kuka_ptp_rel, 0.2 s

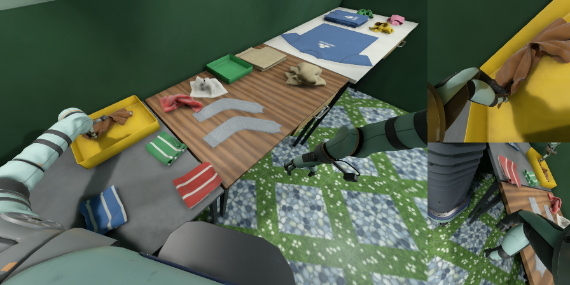R joints 111 52 -144 105 -23 20 88, 423 -209 854, 0 -24 -97, 2 97 -24, 53, tips 13 7 104, 18 72 106, 3 72 105. L joints 9 64 -4 73 48 -76 92, 414 688 825, 2 6 -100, -33 -94 -7, 0, tips 13 -31 105, 18 -41 105, 3 -39 105. Torso joints 264. Base. Head 14 49. Camera 121 21 1381, 56 16 -81, 25 -97 -2

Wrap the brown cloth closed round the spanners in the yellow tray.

R: GRIP(53.0)
L: PTP_REL {A1 0.03, A2 0.85, A3 0.12, A4 -0.51, A5 0.31, A6 1.96, A7 -2.58}
